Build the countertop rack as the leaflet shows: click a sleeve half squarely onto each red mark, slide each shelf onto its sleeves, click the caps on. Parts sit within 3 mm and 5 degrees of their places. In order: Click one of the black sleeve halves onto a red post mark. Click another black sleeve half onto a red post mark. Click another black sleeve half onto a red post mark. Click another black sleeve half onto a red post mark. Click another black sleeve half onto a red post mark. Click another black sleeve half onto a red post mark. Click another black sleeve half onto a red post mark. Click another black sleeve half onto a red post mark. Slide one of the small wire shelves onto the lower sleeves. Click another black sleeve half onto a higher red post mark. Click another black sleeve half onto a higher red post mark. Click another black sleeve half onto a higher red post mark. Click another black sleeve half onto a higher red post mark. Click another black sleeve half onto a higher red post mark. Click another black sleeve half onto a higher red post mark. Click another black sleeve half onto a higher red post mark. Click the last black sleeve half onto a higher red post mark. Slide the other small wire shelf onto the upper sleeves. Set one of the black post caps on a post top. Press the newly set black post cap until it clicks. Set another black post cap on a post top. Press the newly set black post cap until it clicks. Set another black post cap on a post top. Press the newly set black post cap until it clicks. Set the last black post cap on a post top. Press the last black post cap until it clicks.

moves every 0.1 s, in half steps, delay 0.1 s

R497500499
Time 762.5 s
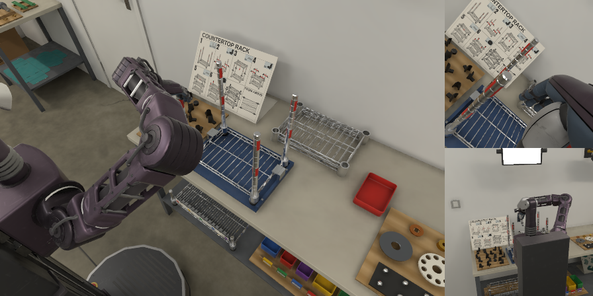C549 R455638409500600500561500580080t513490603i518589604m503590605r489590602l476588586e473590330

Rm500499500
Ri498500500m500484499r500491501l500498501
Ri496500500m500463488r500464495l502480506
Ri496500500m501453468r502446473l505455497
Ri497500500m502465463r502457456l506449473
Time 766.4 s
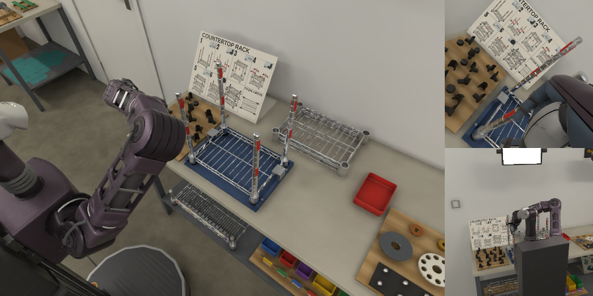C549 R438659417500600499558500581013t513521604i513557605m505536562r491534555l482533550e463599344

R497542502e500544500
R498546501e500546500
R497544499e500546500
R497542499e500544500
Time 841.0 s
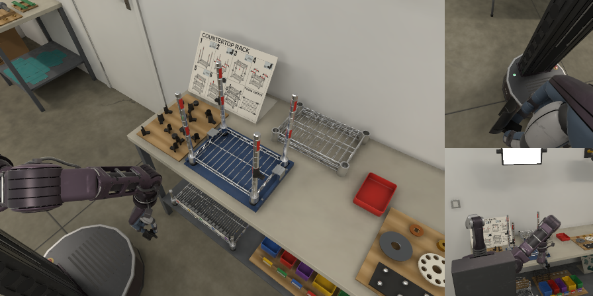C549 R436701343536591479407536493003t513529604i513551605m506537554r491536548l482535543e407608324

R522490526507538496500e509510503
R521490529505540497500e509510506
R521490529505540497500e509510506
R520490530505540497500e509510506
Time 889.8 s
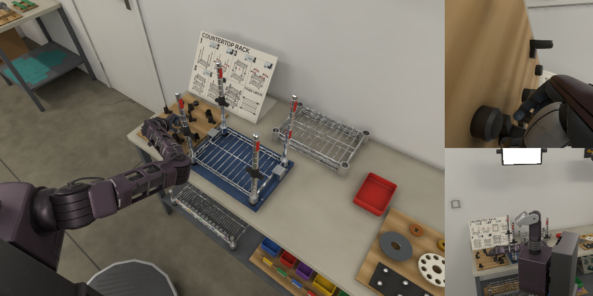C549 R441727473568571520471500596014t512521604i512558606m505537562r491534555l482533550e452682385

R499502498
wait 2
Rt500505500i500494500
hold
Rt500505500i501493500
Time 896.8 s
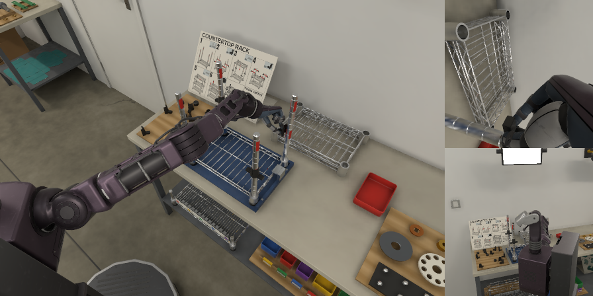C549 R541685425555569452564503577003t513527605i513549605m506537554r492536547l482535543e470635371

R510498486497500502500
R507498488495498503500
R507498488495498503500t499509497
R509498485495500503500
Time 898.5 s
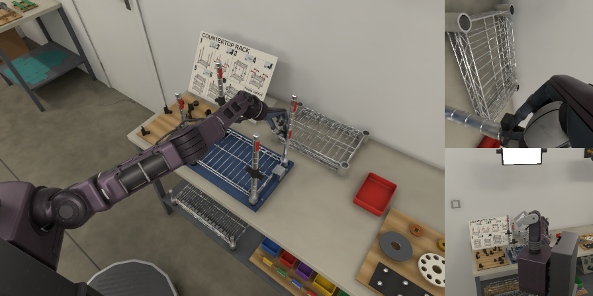C549 R543684423554569452563504578003t515527604i513549606m506537554r492536548l482535543e470636370

R485502507
R487502506t500506499
R489500505t502506499
R491498504502500499500
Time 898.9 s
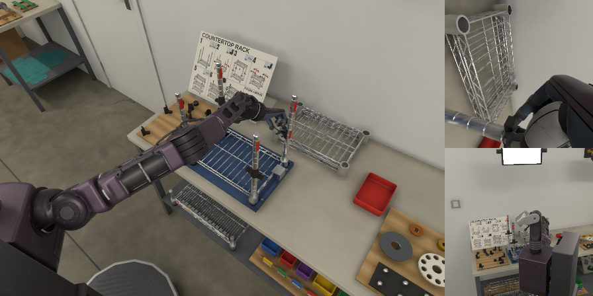C549 R542685423554569452564503577004t512527604i513550606m506537554r492536548l481534544e470636371

Rt504506498
Ri501491497r500499501
hold
Rt503505499i501493498
R475492514t501502500i500497499
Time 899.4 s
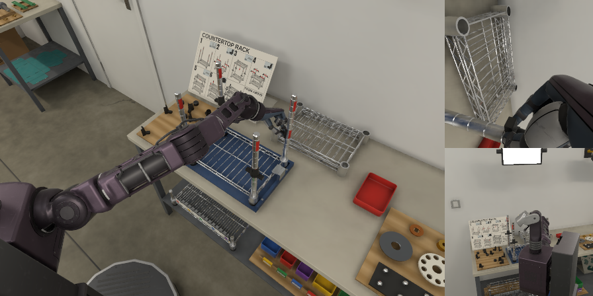C549 R542685424555569452564502577004t513527604i513550606m506537554r492535549l482534544e470636371

R454484525501498502500t500499500i500501500r500501499
R434476519502498506500t500497500i500502500
R425474498502496511500t499495500i499506500
R422478479504494514500t499495500i499508499m500501503r500498502l500500502e519474440
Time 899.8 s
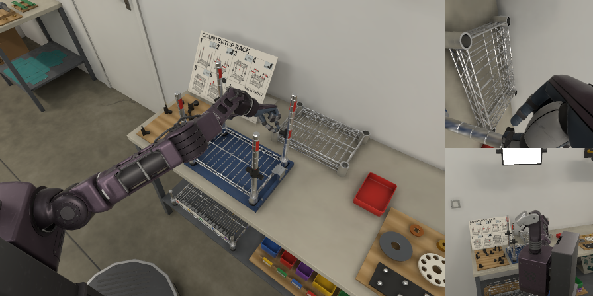C549 R535683428554570453563503578005t513526604i513550606m506537554r492536548l482534544e469633370

R417484471506492517500m500500504r500499503l500500503e512460437
R410486463506492517500t500498500l500499502e501442435
R401486454508490519500i500501500r500500502l500500502e497440433
R395488449509490521500m500500502e494442428
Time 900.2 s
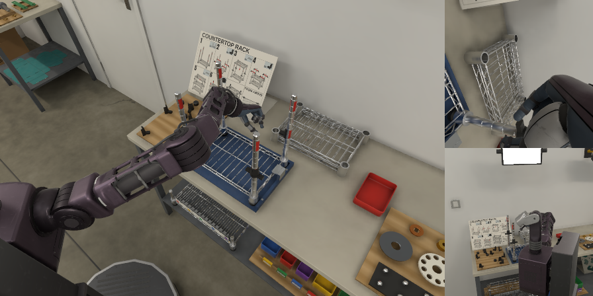C549 R518679423549577459558506581013t512522604i512558605m506537558r492535551l481534546e472625358

R393492445510488522500r500500502
R391494446510486522500r500499504l501499503
R391498449511484521500m500500502
R389504453511484521500i500499500
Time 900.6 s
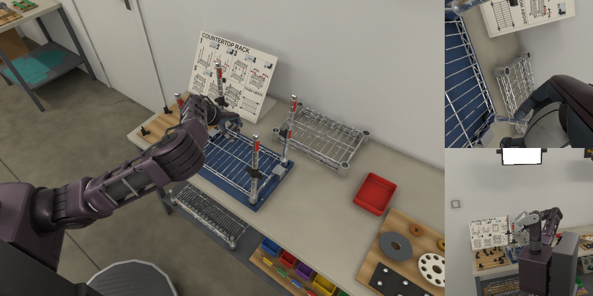C549 R498678413542585469550507586014t512521604i512558605m506537560r492534553l482534548e470614343

R388510460510484522500
R388514470509482525500m499500501
R388518482510482527500
R387524495510482527500m500500501
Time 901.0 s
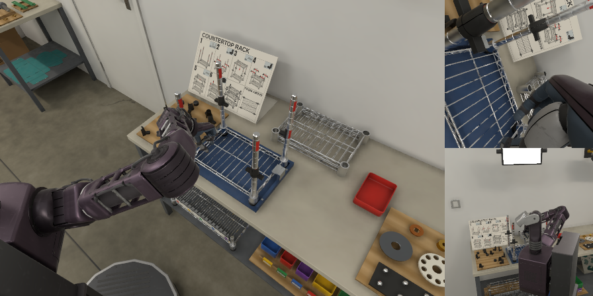C549 R473680405530593481536507593014t512521604i512558605m505537562r492534556l482533550e469611331

R388528511509482528500
R392532525507482529500
R398534537506482527500
R401536550506484527500
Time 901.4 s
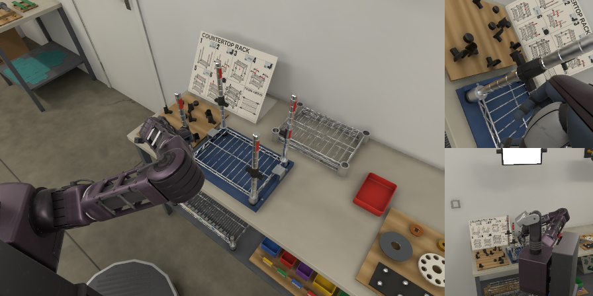C549 R454685407516598489525507597014t512521604i512558605m506537562r492534556l482533550e471616333

R406538561505486526500
R416538569505488523500
R422538574506488520500
R426538581505488518500
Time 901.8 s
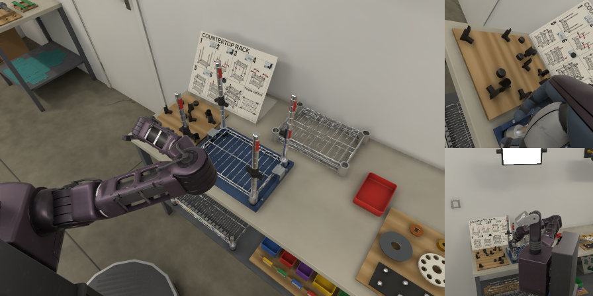C549 R433694420499600493513507599014t512521604i512558605m506537562r492534556l482533550e477642353

R430538586504488517500e472664582
R432538590505488516500e455622582
R436536592506488513500e452574576
R439536594507490510500e446556575
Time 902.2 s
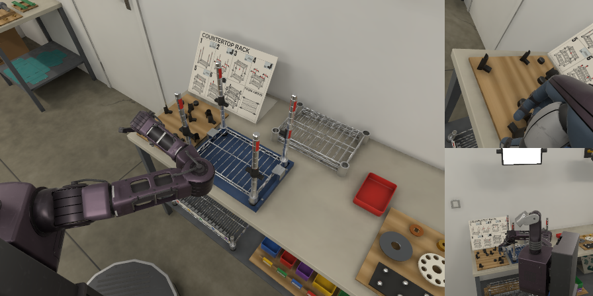C549 R421700435488599495505506600014t512521604i512558605m506537562r492534556l482533550e472665365

R444536598505490508500e440552572
R449534598506490506500e436546567
R452534598506490506500
R456532590506492506500
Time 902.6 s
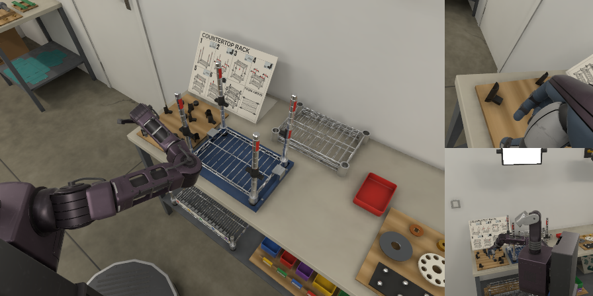C549 R409707454483598496497503600014t512521604i512558605m506537562r492534556l482533550e460676381

R463526576506494506500
R475518554505494504500
R489508526
hold
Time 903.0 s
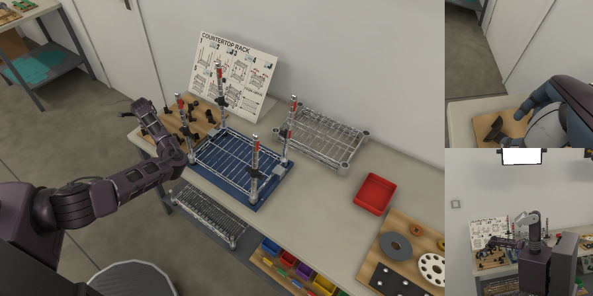C549 R402713470479598497492501600014t512521604i512558605m506537562r492534556l482533550e448681390

hold
hold
R503526501502502499500
R504552502
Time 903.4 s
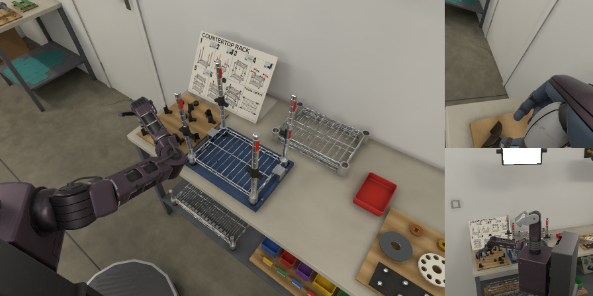C549 R401713471479598498491500600014t512521604i512558605m506537562r492534556l482533550e447681391

R503562501
R502554499
R499540498
R499526498
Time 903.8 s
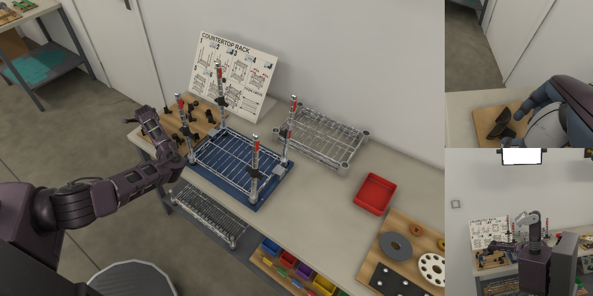C549 R402724472479598499492500600014t512521604i512558605m506537562r492534556l482533550e445685390

R499512498
hold
hold
Rt500505500i500495500
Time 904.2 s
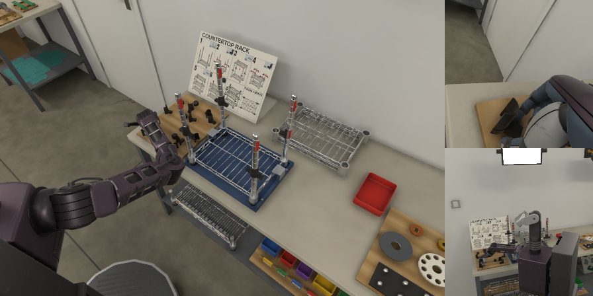C549 R402728472479598499492499600013t513521604i512558605m506537562r492534556l482533550e445687389

hold
Ri501495500
Rt500506500i501495500
Rt500506500i501495500
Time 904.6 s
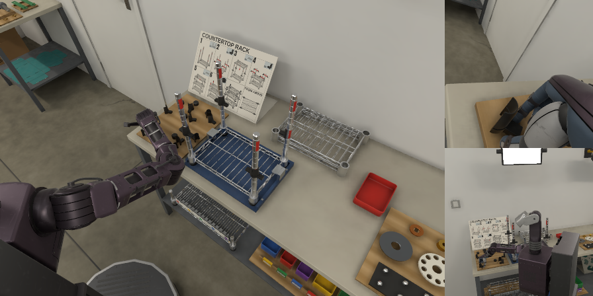C549 R402727471479598499492500600009t513523605i513553605m506537562r492534556l482533550e445687389

Rt500507499i500495500
Rt500509499i500495500
R498502501t500508499i500497500
Rt500509498i501496498r500500499l500500499
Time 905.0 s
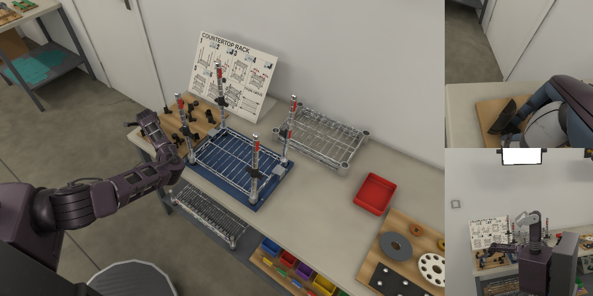C549 R402727471479598499492500600006t513524606i513548606m506537562r492534556l482533550e445687389

Rt501513496i502491496m500500497r500500498l500500498
Rr500500497
Rt500513496i501491497l501500498
Rm500500497r500500498l501500498
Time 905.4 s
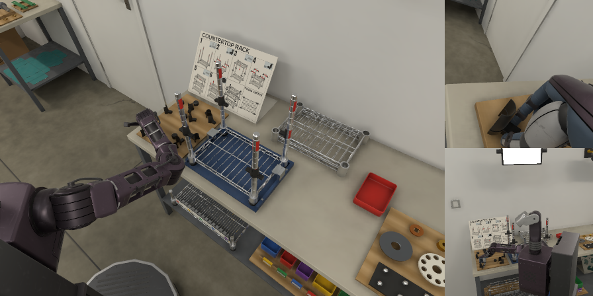C549 R402727471479598499492500600004t513525605i514548605m506537560r492534553l482533548e445687389

Rr500500498
hold
R498496501m500500497r500500498l500500498
R498472501
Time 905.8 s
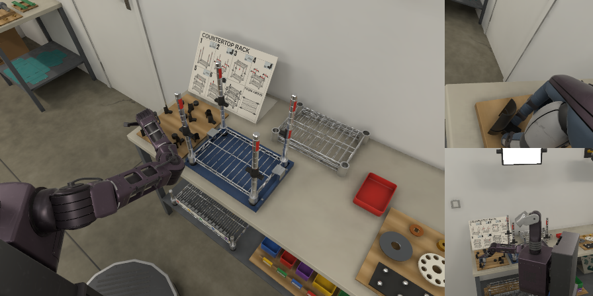C549 R402727471479598499492500600004t513526605i513548605m506537557r492533551l483533547e445687389

R499442498t501510498i501492498r500500498l500500498
R502420492502502499500t502507498i501494498r499501499l500501499
R506418484503504501500m500500501l500501500
R519422466506508501500i501493498
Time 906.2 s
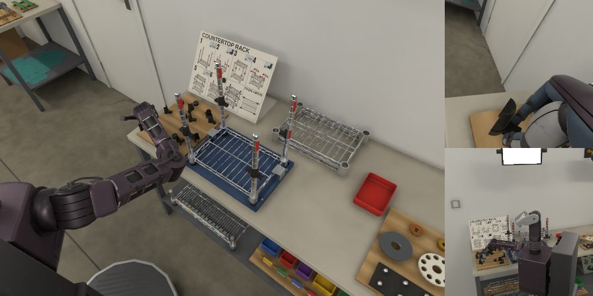C549 R403716471480598499493499600004t512526605i513549606m506537555r492534549l482534544e447684390

R531430444508512505500r500501501l500500501
R540432426509514506500
R545430418512516507500e579452427
R547430417512516507500t501508498i502491497
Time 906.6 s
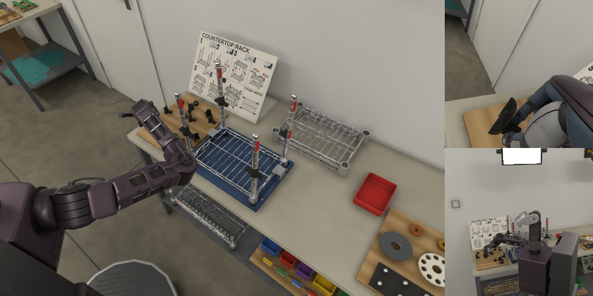C549 R409702460477597507501493600004t513527605i513549606m506537556r492535550l482534545e457678383

R547430417510518508500t501509498i502490497
R547428417507518507500t501510498m500500499r500501499l500500499
R546426420505518508500t501511497i501489496r500501498l500501499
R546422420503518508500i501490496m500500498l500501498
